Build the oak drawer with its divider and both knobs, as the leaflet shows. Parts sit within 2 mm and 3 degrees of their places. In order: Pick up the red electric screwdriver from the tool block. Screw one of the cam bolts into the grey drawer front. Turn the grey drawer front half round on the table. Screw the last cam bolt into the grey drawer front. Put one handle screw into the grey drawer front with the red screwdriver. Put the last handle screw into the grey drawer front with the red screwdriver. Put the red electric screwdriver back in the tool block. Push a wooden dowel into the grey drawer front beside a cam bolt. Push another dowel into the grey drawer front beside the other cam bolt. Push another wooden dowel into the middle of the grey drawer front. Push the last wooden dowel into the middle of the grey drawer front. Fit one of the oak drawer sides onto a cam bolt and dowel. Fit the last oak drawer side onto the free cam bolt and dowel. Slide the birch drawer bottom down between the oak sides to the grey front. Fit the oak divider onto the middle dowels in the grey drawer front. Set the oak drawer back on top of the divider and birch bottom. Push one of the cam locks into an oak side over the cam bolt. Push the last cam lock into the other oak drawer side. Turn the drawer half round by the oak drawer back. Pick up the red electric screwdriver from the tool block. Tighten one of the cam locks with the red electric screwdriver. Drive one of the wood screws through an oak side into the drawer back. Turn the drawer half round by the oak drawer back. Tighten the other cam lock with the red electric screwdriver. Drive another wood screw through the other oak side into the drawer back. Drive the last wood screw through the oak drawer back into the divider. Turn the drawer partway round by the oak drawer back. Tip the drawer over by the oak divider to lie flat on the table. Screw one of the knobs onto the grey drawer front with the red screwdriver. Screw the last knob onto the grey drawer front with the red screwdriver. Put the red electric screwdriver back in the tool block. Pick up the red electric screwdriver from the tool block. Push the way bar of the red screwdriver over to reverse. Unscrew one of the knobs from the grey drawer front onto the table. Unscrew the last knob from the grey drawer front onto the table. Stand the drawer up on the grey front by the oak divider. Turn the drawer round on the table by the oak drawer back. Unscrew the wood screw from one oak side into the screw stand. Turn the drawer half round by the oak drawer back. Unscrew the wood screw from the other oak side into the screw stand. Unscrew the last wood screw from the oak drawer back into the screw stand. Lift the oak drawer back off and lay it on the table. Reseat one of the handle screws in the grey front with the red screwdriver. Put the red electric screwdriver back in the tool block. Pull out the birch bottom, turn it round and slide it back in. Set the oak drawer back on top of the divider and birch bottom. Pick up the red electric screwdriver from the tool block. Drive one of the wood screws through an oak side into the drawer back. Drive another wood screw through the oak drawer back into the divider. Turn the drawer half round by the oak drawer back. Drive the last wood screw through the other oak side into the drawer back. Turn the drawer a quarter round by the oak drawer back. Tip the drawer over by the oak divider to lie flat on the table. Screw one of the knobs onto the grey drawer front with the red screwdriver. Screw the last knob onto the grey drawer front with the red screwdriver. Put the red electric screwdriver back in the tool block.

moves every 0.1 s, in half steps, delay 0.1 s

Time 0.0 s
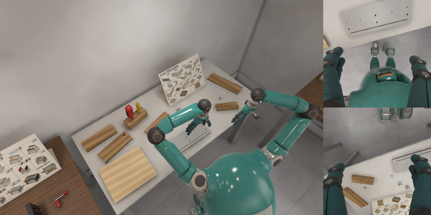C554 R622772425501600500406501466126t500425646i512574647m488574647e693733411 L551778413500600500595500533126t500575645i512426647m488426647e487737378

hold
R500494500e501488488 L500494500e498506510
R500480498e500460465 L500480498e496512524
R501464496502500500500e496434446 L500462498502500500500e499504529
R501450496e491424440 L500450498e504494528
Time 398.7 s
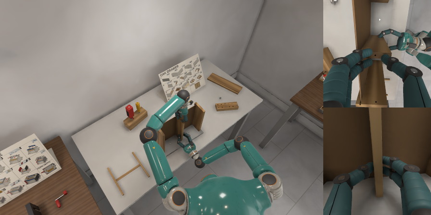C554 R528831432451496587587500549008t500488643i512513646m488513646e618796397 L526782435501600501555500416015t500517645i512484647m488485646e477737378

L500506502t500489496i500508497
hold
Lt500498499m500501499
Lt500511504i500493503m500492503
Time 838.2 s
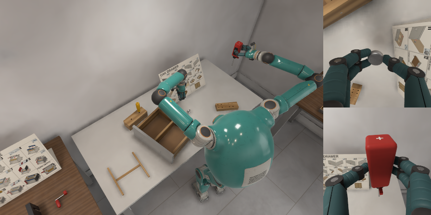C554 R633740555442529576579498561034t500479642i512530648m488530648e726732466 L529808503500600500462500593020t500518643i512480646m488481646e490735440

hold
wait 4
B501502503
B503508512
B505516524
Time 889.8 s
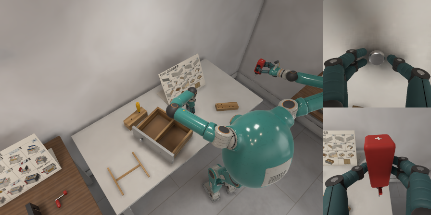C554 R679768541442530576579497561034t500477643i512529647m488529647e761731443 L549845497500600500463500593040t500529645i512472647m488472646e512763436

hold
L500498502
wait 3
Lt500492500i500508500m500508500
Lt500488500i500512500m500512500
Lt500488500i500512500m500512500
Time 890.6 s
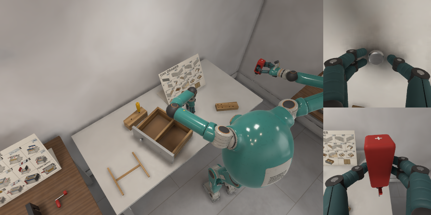C554 R679768541442530576579497561034t500477643i512529647m488529647e761731443 L549845497500600500463500593037t500528645i512473647m488473646e512763436

Lt500496499i500503499m500503499
Lt500484493i500512495m500511495
Lt500470484i500523490m500522490
Lt500465479i500528487m500527488
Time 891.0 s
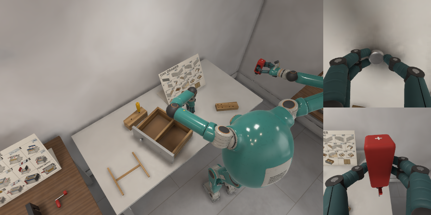C554 R679768541442530576579497561034t500477643i512529647m488529647e761731443 L549845497500600500463500593023t500520645i512480647m488480646e512763436

Li500528487m500526488
Lt500466480i500530486m500528487
Lt500467481
hold
Rt500540474i500462485m500461484
hold
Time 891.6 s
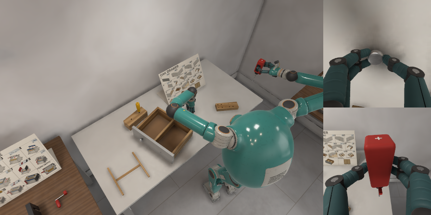C554 R679768541442530576579497561034t500477643i512529647m488529647e761731443 L549845497500600500463500593020t500518644i512480646m488481646e512763436

L500494500
L500486500
L500474500
L498460500
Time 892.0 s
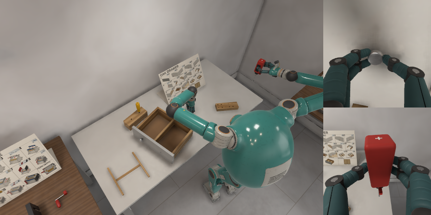C554 R679768541442530576579497561034t500478642i512529648m488529647e761731443 L549844497500600500463500593020t500518644i512480646m488481646e512762436

L498458500
L500468500498500500500
L500482498
L500492500
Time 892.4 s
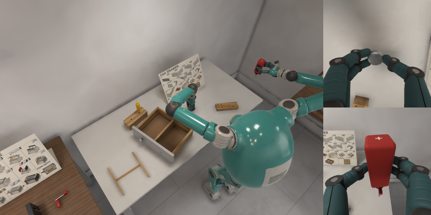C554 R679768541442530576579497561034t500478642i512529648m488529647e761731443 L549836497500600500463500593020t500518644i512480646m488481646e511758435

hold
hold
R500484500 L500484500
R500466500 L500466500
R502438499e484456480 L500438500e499462496
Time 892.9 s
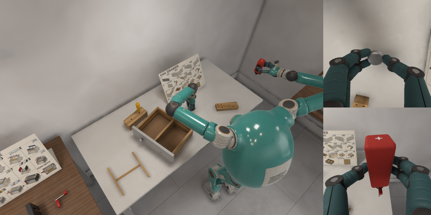C554 R679767541442530576579497562034t500478642i512529648m488529647e760730443 L549834497500600499463501593020t500518644i512480646m488481646e511757435

R502416499 L500418500
R504406501 L500406500
R500412500 L500414498
R496430499 L500434500
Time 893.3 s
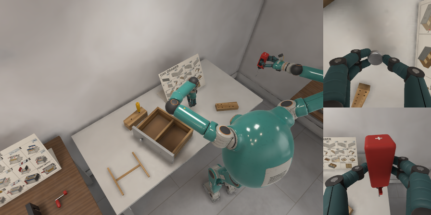C554 R680752541442530576579497561034t500478642i512529648m488529648e754716437 L549818497500600500463500593020t500518644i512480646m488481646e510749434

R496454499 L500456500
R500476502 L500480500
L500492502
hold
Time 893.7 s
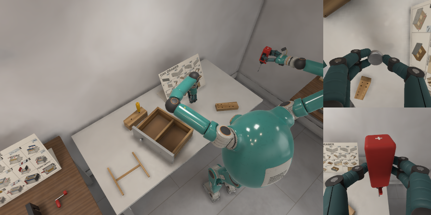C554 R679741541442530576579497562034t500478642i512529648m488529648e746705432 L549807497500600499463501593020t500518644i512480646m488481646e510744433

R500498498
hold
Lt500468482i500531485 B500504504
B499510511
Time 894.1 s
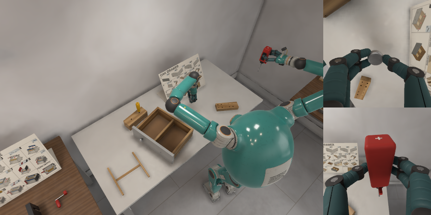C554 R679741541442530576579497562034t500478642i512529648m488529648e746705432 L549807497500600499463501593020t500518644i512480646m488481646e510744433

B499517518
B498523525
B498528531
L499500498 B497531535
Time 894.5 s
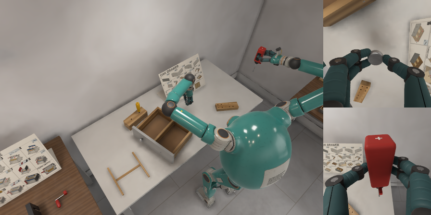C554 R666741540438529573575497566034t500478642i512529648m488529648e738705435 L538807490500600499458501591020t500518644i512480646m488481646e503744424

B497534537
B497534537
B497533536
B497530534
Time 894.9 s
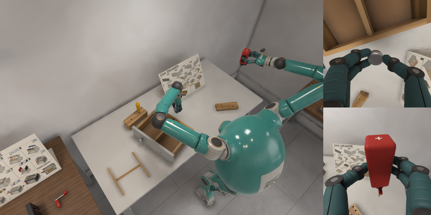C554 R638741536431530566568497573034t500478642i512529648m488529648e721705439 L516807472500600499449501586020t500518644i512480646m488481646e488744402

B498526529
L504498501500500502500 B499521524
B499515516
B499508509
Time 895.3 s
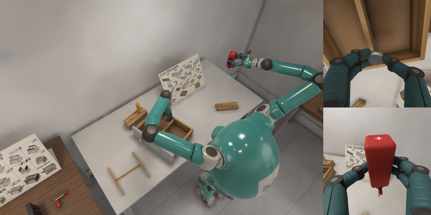C554 R615741529425530559561496579034t500478642i512529648m488529648e706705441 L500807455500600500441500581020t500518644i512480646m488481646e478744384

hold
hold
hold
hold
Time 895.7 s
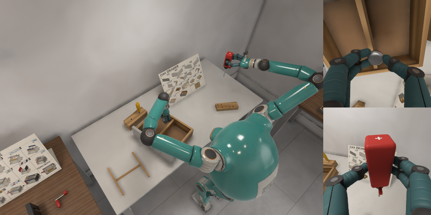C554 R612741528424529558560497580034t500478642i512529648m488529648e704705441 L497807452500600499440500580020t500518644i512480646m488481646e477744380

hold
hold
hold
hold
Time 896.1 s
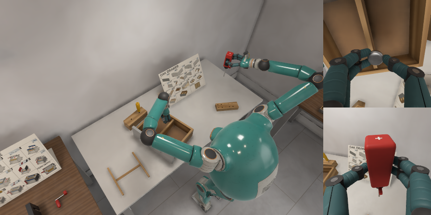C554 R611741528424530558560497580034t500478642i512529648m488529648e704705441 L497807452500600499440500580020t500518644i512480646m488481646e477744380

R498502501495502505500 L491490496502492499500
R495506503487504511500 L478478491503482495500
R494512509477508521500 L460458487506466491500
R491518514468514532500 L443442480511452488500
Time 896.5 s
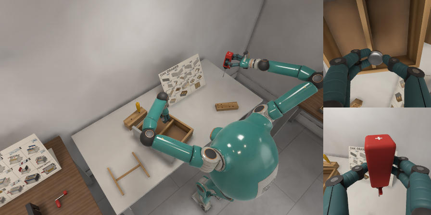C554 R611742529424529558561503579034t500478642i512529648m488529648e705706442 L495805451501600501435500576020t500518644i512480646m488481646e476743378

R486524515461516536500 L436432477512444484500
R479530511456516537500 L434432474511440480500
R470536507453514536500 L435436472511440478500
R457542500451512532500 L437442471512442476500
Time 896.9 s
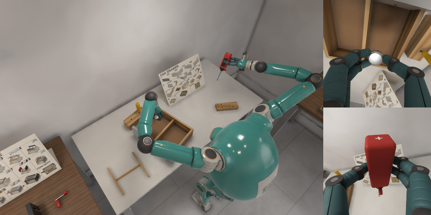C554 R608747532423526559564539566034t500478642i512530648m488530648e711719452 L482791447511599511411505545020t500518644i512481646m488481646e474739366

R449548496450510527500 L443448472510444474500
R441552490447510527500 L445454471509444471500
R432556482445510524500 L451462472508446467500
R424560474444508520500 L456468469506446464500
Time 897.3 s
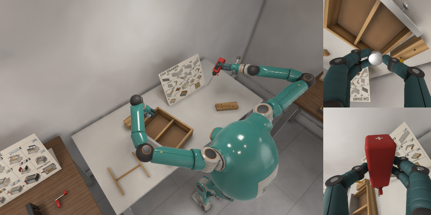C554 R598758532421530554555574539034t500478642i512530648m488530648e709730467 L470780441522594526403522505020t500518644i512481646m488481646e473738354

R419560469445504516500 L460476468505448462500
R416558464448504512500 L467482468505450460500
R414558455449502507500 L473492465504452456500t500469483i500531484m500529487
R415552449452502503500 L478500464504456456500
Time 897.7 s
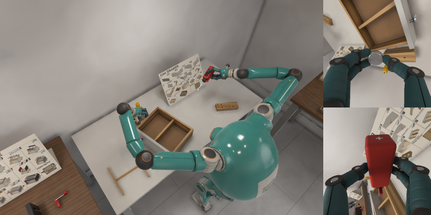C554 R580771525419540543546589504034t500478642i512530648m488530648e698735482 L462774435535584541418548471020t500518644i512481646m488481646e474739345

R416550445455500500500 L484510463503456453500
R416550439458500496500e415522556 L489518460500458449500
R420544436461500493500e415518548 L495526460498462446500e510506455
R421542432461498491500e412516541 L499534459496464446500
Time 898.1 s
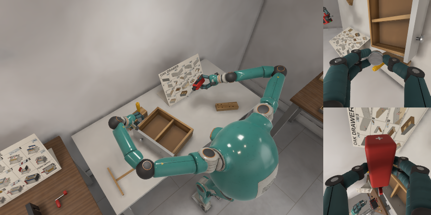C554 R562783513419552528546585473034t500478642i512530648m488530648e682740495 L458775427547569556453573450020t500518644i512481646m488481646e475741334

R423538426463496489500e405518535 L508540459496466446500
R426542423464498485500e402518531 L512552456495468443500
R430542420467498482500e400514522 L517560455491472442500
R433536417470496481500e398510513 L523562454491474442500
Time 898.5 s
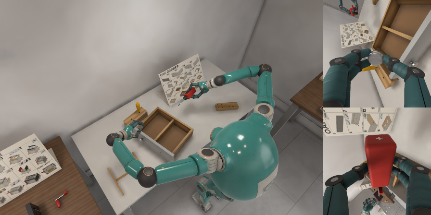C554 R545793498424565511553570452034t500478642i512530648m488530648e662744503 L459784419556549567500580440020t500518644i512481646m488481646e477743325

R439538412470496479500e396510506 L529574453487478441500
R443540409473498475500 L532584452485480441500
R448536406476498472500t500539476i500461484m500460483 L536586451486482439500
R455536401479496468500 L540590450483486441500
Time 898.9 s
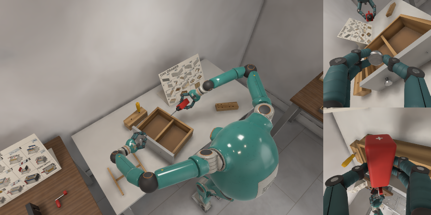C554 R531802478436576493564548440034t500478642i512530648m488530648e639747505 L465799409561530573543565437020t500518644i512481646m488481646e478746321

R465536397482496465500 L545596449481488442500
R474536399486498462500 L545598449480490444500
R482536401491498461500e394500455 L545598449480492444500
R490536409493498461500e403500450 L543592455481496448500
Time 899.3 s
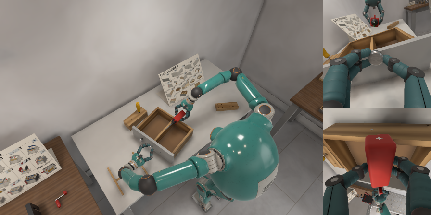C554 R524809459455587482573525437034t500478642i512530648m488530648e615749499 L473816400563515576569535437020t500518644i512481646m488481646e477756321

R495526433497498470500 L532568467486498464500
R499516461498498481500 L521542480491498477500
R502504482498500491500 L511518490
L505506497499500498500
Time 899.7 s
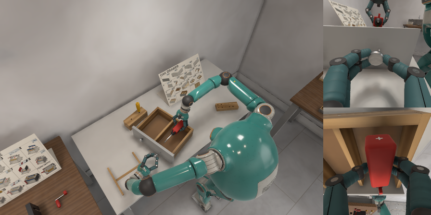C554 R523817441479595477578502437034t500478642i512530648m488530648e599750491 L481834391563503578578501437020t500518644i512481646m488481646e476768323

R500498500
hold
hold
hold
hold
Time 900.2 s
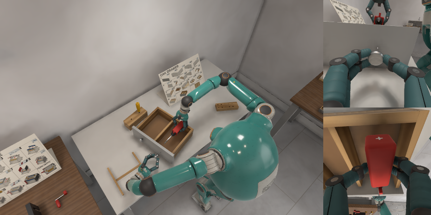C554 R523817441480595477578501437034t500478642i512530648m488530648e598750490 L481835390563503578578500437020t500518644i512481646m488481646e476769324

L500498500
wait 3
R501508502
R501518502500498500500
R500536502
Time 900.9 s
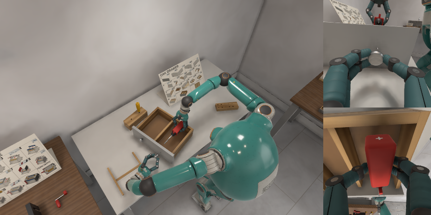C554 R523818441480595477578501437034t500478642i512530648m488530648e598750490 L481835390563503578578500437020t500518644i512481646m488481646e476769323

R499550504500498500500
R501558506500498502500
R501554504500498502500
R500540502
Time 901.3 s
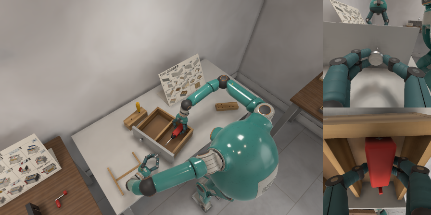C554 R523830442480595476579501438034t500478642i512530648m488530648e598756490 L481835390563503578578500437020t500518644i512481646m488481646e476769323

R500526502500498500500
R500510502
hold
hold
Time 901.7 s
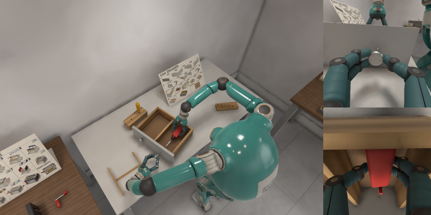C554 R523835442480595476579501439034t500478642i512530648m488530648e597761490 L481835390563503578578500437020t500518644i512481646m488481646e476769323

hold
R500498500
hold
R497498497
R495498495
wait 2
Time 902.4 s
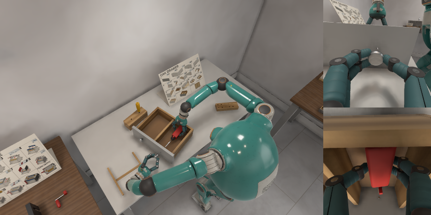C554 R522835442480595476579501439034t500478642i512530648m488530648e597761490 L481835390563503578578500437020t500518644i512481646m488481646e476769323

R500498500
hold
Lt500469484m500529486
R499498498
R497498495
R497498495
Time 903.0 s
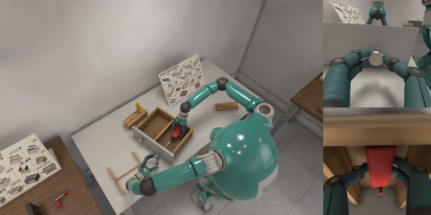C554 R522835442480595476579501439034t500478642i512530648m488530648e597761489 L481835390563503578578500437020t500518644i512481646m488481646e476769323

R495498495
R495498495
R495498495
R495498495
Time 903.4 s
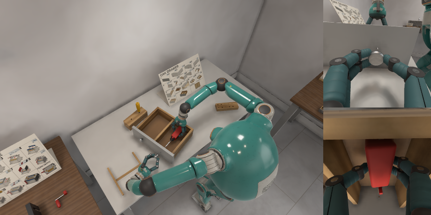C554 R521835440481595476579501439034t500478642i512530648m488530648e595761488 L481835390563503578578500437020t500519644i512481646m488482646e476769323

R495498495
R497496493
R497496493
R495498495
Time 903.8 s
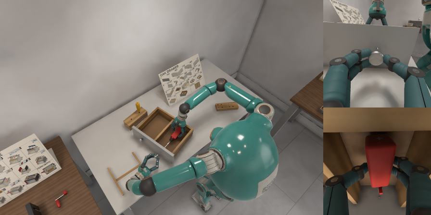C554 R520835439480595476579501439034t500478642i512530648m488530648e594761488 L481835390563503578578500437020t500519644i512481646m488482646e476769323

R495498495
R502498500
hold
hold
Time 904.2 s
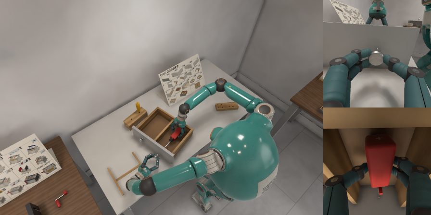C554 R519835439481595476579501439034t500478642i512530648m488530648e594761487 L481835391563503578578500437020t500519644i512481646m488482646e476769323

hold
R500498500
hold
L503500503
L511500507500498500500
L516502512502496499500
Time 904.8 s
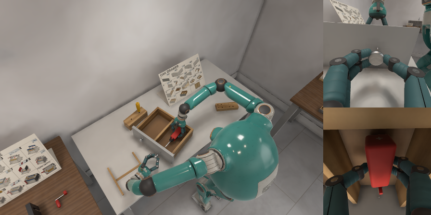C554 R520835439480595476579501439034t500478642i512530648m488530648e594761487 L482835391563503578578500437020t500519644i512481646m488482646e476769323

L516502512502496499500
L514502511
L507500506500498500500
hold
